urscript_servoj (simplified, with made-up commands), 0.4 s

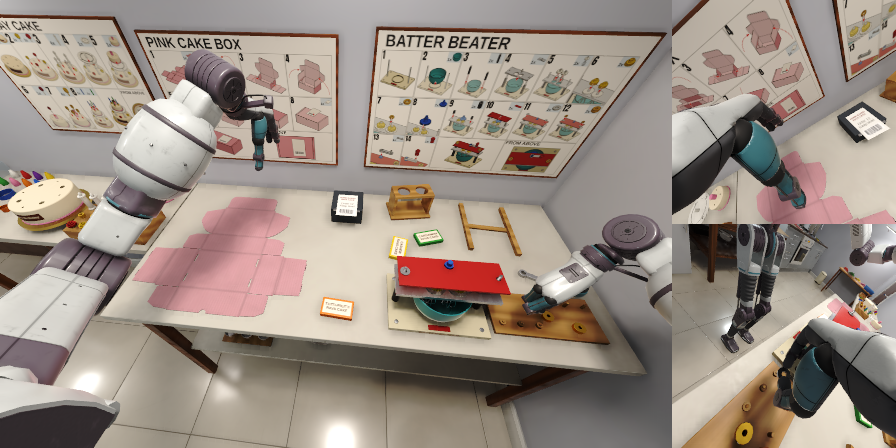R joints 22 64 -23 94 101 -92 -99, 467 -469 109, 1 -1 -100, -36 93 -1, 8, tips 24 36 134, 27 74 136, 9 55 81. L joints 53 39 -26 103 39 -92 28, 743 286 348, 0 0 -100, -100 0 0, 119, tips 21 13 152, 30 -130 154, 6 -130 154. Torso joints 569. Base. Camera 105 9 749, 68 8 -73, 12 -99 0
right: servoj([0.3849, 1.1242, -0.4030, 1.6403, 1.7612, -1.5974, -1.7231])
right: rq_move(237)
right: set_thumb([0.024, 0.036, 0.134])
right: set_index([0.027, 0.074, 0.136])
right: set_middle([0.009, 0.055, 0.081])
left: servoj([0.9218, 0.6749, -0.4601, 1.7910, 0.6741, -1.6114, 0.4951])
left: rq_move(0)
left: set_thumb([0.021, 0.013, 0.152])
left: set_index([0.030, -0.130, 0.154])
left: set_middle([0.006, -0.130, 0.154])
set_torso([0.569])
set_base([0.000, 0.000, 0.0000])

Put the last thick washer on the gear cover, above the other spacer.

right: servoj([0.4390, 1.1541, -0.3519, 1.7669, 1.8261, -1.5803, -1.4700])
right: rq_move(255)
right: set_thumb([0.025, 0.041, 0.132])
right: set_index([0.028, 0.069, 0.134])
right: set_middle([0.008, 0.054, 0.082])
left: servoj([0.9256, 0.6757, -0.4582, 1.7937, 0.6748, -1.6134, 0.4954])
set_torso([0.568])
set_base([0.000, 0.000, 0.0001])
